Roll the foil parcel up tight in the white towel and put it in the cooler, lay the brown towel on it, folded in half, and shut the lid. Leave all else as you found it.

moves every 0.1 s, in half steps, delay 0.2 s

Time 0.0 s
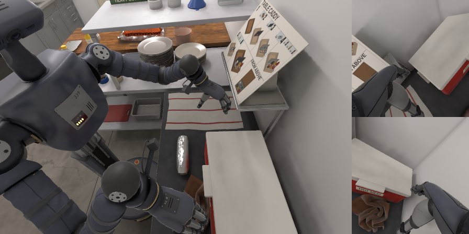C552 R493627269500600500595500469096t515488623i521606624m504606625r487607622l472604602e424638251 L528636366500600500405500531096t515512623i521394624m504394625r487393622l472396602e472636428

hold
B495500500
B483500500
B468500500
B455500500
B448500500
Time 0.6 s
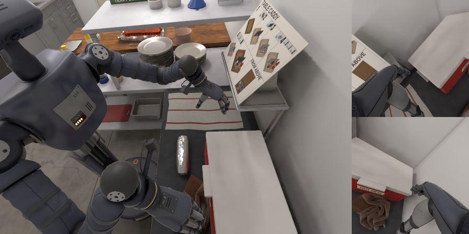C552 R491628270499600500595501469096t515488623i521606624m504606625r487607622l472604602e421638252 L526637367499600500405499531096t515512623i521394624m504394625r487393622l472396602e469636429

B448500500
B454500500
B465500500
B481500500
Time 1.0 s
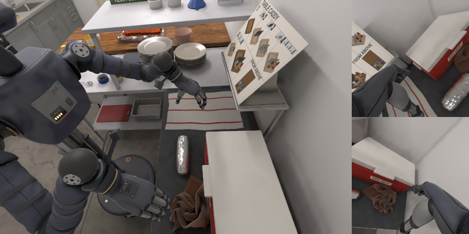C552 R466626278500600500595500469096t515488623i521606624m504606625r487607622l472604602e401638258 L501635375501600500405501531096t515512623i521394624m504394625r487393622l472396602e449636436

hold
hold
hold
hold
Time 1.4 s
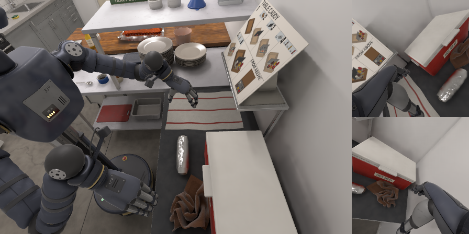C552 R461627280500600500595500469096t515488623i521606624m504606625r487607622l472604602e392638261 L496636376500600500405500531096t515512623i521394624m504394625r487393622l472396602e440636439

hold
hold
hold
hold
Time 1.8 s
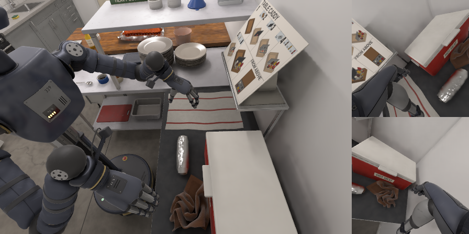C552 R461626280500600500595500469096t515488623i521606624m504606625r487607622l472604602e392638261 L496635376500600500405500531096t515512623i521394624m504394625r487393622l472396602e440636439

hold
hold
R494500500498500494500t500503501i500498501m500499500r500499500l500499500 L492496492498502500500t500497501i500502501m500501500r500501500l500501500
R488500497495502488500t500509502i500496501m500497500r500496500l500497502 L487496481496504498500t500491502i500504501m500503500r500505500l500503502
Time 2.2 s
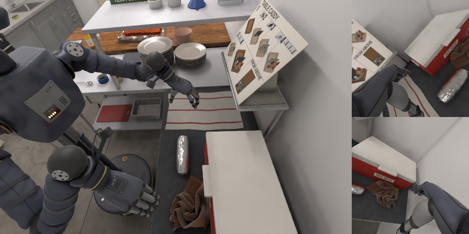C552 R462627279500600500595500469096t515488623i521606624m504606625r487607622l472604602e392638261 L496636376500600500405500531096t515512623i521394624m504394625r487393622l472396602e440636439

R482502493491502479500t500502500i500499500m500499500r500496500 L478494465494506496500t500498501i500502501m500501500
R478504493489502473500t500512503i500493502m500494500r500494500l500496502 L471492452492508496500t500488503i500507502m500506501r500508500l500505503
R474506491488502469500t500501500i500496500m500497500r500497500l501500500 L467490444490510495500t500498500i500504500m500503500r500503500l501500500
R472506490488502467500t500505500i500494500m500495500r500495500l500498501 L465490442488510495500t500497500i500505500m500509500r500505500l500503502
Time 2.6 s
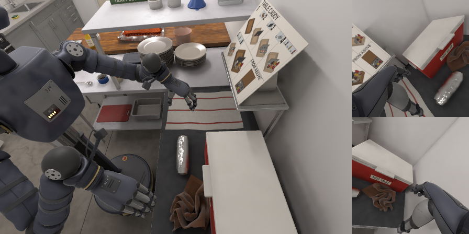C552 R459627279512599495594488468095t515493624i521603625m504604625r488603622l472602604e387641260 L493635371502600497406503534095t515507625i521397625m504396625r487398622l472398604e440637437

R470504492486504467500t500499499m500495500r500495500l500498501 L463490442488510495500t500501499i500502499m500504500r500505500l500504502
R472506492486504465500t500504499i500496500m500495500r500495500l500495502 L465490444490510495500t500496500i500506500m500507500l500507503
R472508492486502465500t500505499i500495500m500495500r500495500l500493503 L467490444490510495500t500494499i500504500r500505500l501507503
R472508490486502467500t500506499i500494500m500495500r500495500 L465490442488510495500t500494499i500508500m500508500r500505500l501505502
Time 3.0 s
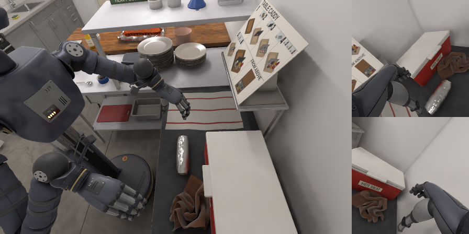C552 R454628276536592486587461469084t515498626i521596625m504598625r488597622l472599605e372648257 L486633357505599488409509541084t515503626i521404625m504403626r488404622l472403606e440640431

R474506491488502467500t500502499m500495500r500495500l500494503 L465490442488510495500t500493499i500504500r500505500l500507502
R474508493488502465500t500504500i500495500m500492500r500495500l500492502 L465492442490510495500t500490500i500507500m500508500r500508500l500510501
R474508493486504465500t500504500i500495500m500495500r500495500 L465492442488510495500t500499500i500501500m500501500r500506500l500504500
R474508493486504465500t500505500i500495500m500492500r500495500l500494500 L465490444488510495500t500491500i500507500m500503500r500506500l500502500
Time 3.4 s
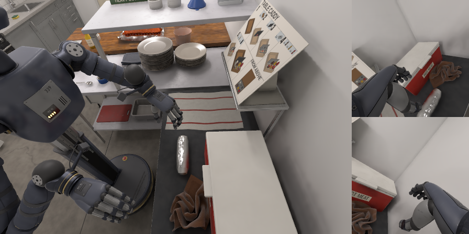C552 R449629274558578477573438472073t515503624i521590625m504592625r488591622l472592608e352654256 L479631344508598480413516546068t515494625i521411626m504411626r488410622l473411609e440642423

R476508493488502467500t500504500i500495500m500495500r500495500l500497500e412512537 L467492446490510495500t500496500m500505500r500505500l500505500
R478508493488502471500t500504500i500495500m500495500r500495500l500497500e425512544 L471492450490508495500t500491500i500511500m500511500r500505500l500505500
R484506493489502477500t500504500i500495500m500495500r500495500e447512543 L478494461492506498500t500496499i500503499m500503499r500505500
R490506495493502486500t500504500r500496500e466510534 L485496475494504498500t501484498i500508499m500505499r500505500l500503500
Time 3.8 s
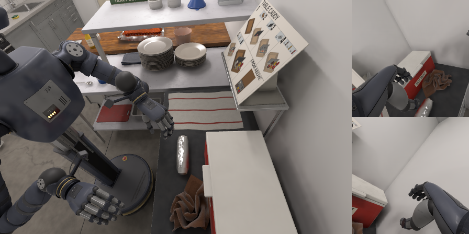C552 R445630272575559469554419478060t515508624i521584625m504584625r488585622l472584609e331658263 L472629331510596472417523551055t515487625i521418626m504416626r488418622l473418609e439644416

Rt500501500i500499500m500499500e485506519 L495498490t500498500i500503500m500504500r500504500
R500500500500500498500t500508500i500495500m500498500 Lt500492499i500507500m500505500
Rt500502500i500499500m500499500 Lt499505500i500500501m500502500
Rt500506500i500497500m500498500 Lt499504500i500499500m500501500
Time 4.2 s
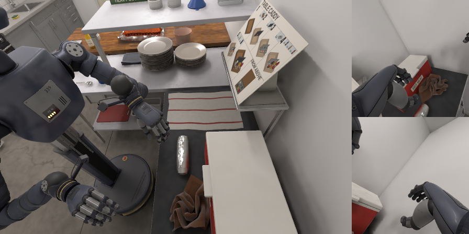C552 R443630271580550466546414481053t515512624i521580625m504580625r488580622l472583609e322660269 L469628327510594469419526552038t516477624i521425625m504423625r488424622l473422609e438645412

Rt500499500i500502500m499500500 L500502500
R500508500m500501500e500508498 L500508500e502506502
R500522502m500501500e500522498 L500522500e502520500
R500536500e500536500 L500536500e500536500
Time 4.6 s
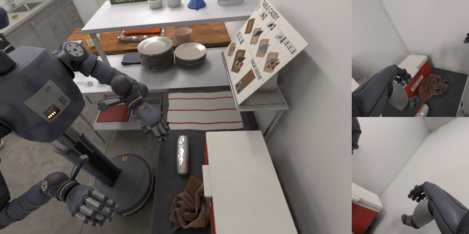C552 R443630271580550466546413480047t515516624i521578625m504579625r488580622l472583609e322660270 L469628327510594469419526552041t515481624i521425625m504425625r488424622l473422609e438645412

R500546500t500499500e498544504 L500546500e498544502
R500552500e496546508 L500552500e496548504
R500550500e496544506 L500550500e496546504
R500542500e500540502 L500542502e500542500
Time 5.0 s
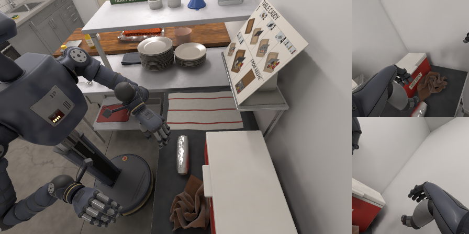C552 R443639271580550467546414480050t515515624i521579625m504580625r488580622l472583609e322667270 L469637326510594469419526552042t515482624i521425625m504425625r488424622l473422609e438652413

R500538500e500540498 L500538502e502538498
R500538500e500540498 L500538500e502540498
R500538500e500540498 L500540500e500540498
R500538500e500540498 L500538500e500540498
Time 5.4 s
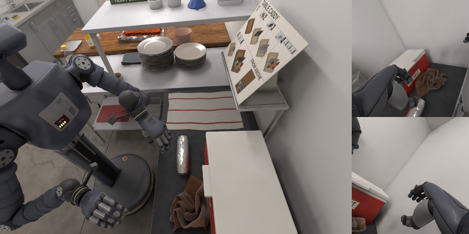C552 R443649271580550466546414480050t515514624i521579625m504580625r488580622l472583609e321676271 L469647327510594469419526552042t515482624i521425625m504425625r488424622l473422609e437662413

R500538500e500540498 L500538500e502538498
R500532500e504538492 L500530500e506534496
R500518500e507528490 L500518500e506524494
Re504510496
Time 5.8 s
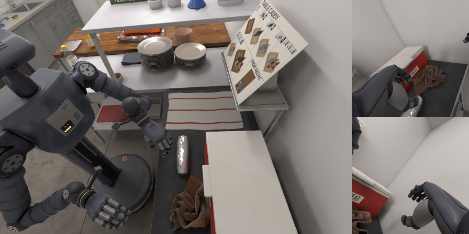C552 R443657271580550467546414480050t515514624i521579625m504580625r488580622l472583609e321685271 L469655327510594469419526552042t515482624i521425625m504425625r488424622l473422609e437671413

hold
R498500502
hold
hold
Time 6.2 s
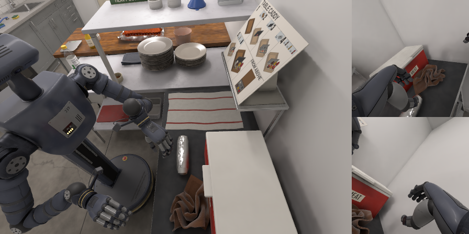C552 R443659271580550466546414480050t515514624i521579625m504580625r488580622l472583609e322688269 L469656326510594469419526552042t515482624i521425625m504425625r488424622l473422609e438673412

B500500502
B500500509
B500500520
R502500502 B500500531
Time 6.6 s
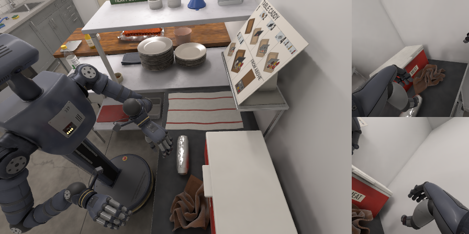C552 R443659271580550467546414480050t515514624i521579625m504580625r488580622l472583609e322688270 L470656327510594469419526552042t515482624i521425625m504425625r488424622l473422609e438674412

L502500504 B500500540
B500500548
R500500502 L500500502 B500500556
B500500563
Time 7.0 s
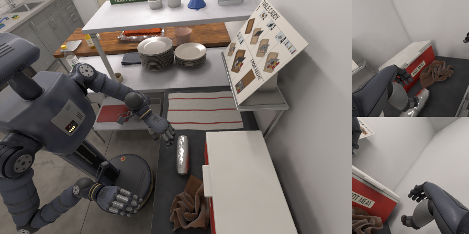C552 R452659282583550475548414485050t515514624i521579625m504580625r488580622l472583609e331688268 L473656340514594470414526544042t515482624i521425625m504425625r488424622l473422609e434674420

B500500569
R500500502 L500500502 B500500573
B500500576
R500500502 B500500578
